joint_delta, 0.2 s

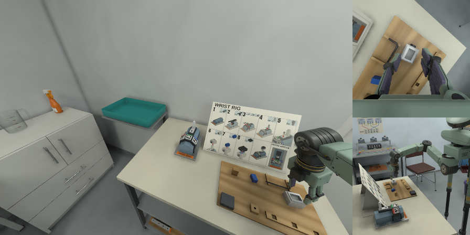R joints 89 109 -89 109 -89 89 77, 626 -321 890, 3 -30 -95, -84 -53 14, 50. Torso joints 608. Base. Camera 239 33 1360, 79 31 -53, 37 -93 0

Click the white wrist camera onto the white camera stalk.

R504494508489516503319500 B500500500
